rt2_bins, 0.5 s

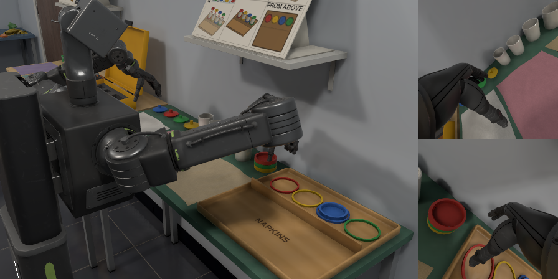R 617 -98 85, -1 0 -100, 100 0 -1, 81, tips 13 -11 103, 20 89 104, 5 90 105, -9 34 55, -18 33 50. L 415 405 182, 0 0 -100, -100 0 0, 81, tips 13 10 103, 18 -89 104, 3 -90 105, -11 -90 102, -24 -88 86. Base. Camera -224 -891 645, 53 74 -41, 81 -58 0

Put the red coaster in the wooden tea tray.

0 134 175 122 128 128 128 0 128 128 128 128 128 128 128 128 128 128 128 128 128 128 128 128 128 128 128 128 128 0 128 128 128 128 128 128 128 128 128 128 128 128 128 128 128 128 128 128
